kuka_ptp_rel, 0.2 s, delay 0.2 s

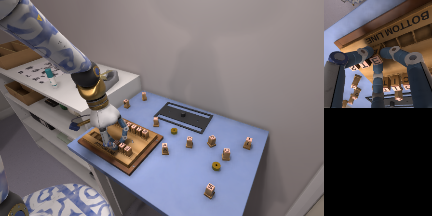R joints -49 23 -23 125 0 38 -4, 379 134 53, 0 -18 -98, 85 52 -9, 16, tips 0 -17 146, 12 6 145, -14 9 147. Torso joints 513. Base. Camera 131 -263 510, 64 49 -60, 57 -82 -6

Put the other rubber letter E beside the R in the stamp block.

GRIP(18.4)
SET_thumb({thumb_x 0.0, thumb_y -3.7, thumb_z 0.7})
SET_index({index_x 2.1, index_y 1.1, index_z 0.2})
SET_middle({middle_x -1.6, middle_y 1.5, middle_z 0.5})
